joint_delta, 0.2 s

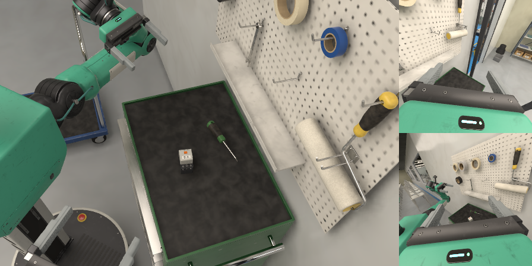R joints 82 30 -25 97 -58 70 -12, 510 -87 623, -6 100 -7, 100 6 -5, 110. L joints 18 78 66 140 -77 94 34, 307 382 520, 93 -21 -29, -24 -97 -6, 110. Torso joints 742. Camera 706 -203 1168, -21 53 -82, 90 44 5

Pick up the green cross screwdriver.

R513498498490502503503500 L500516499489504494502500 T481
